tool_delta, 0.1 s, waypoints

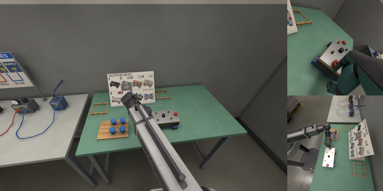R 16 660 554, 0 100 -1, 99 0 13, 16, tips 15 21 122, 15 67 122, 7 37 86, -8 32 79, -18 32 70. Base. Camera 1612, 0 63 77, 100 0 0

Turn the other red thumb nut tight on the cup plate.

R512504500500500499502t500501500i500503500r500500500l500500501 B500499500
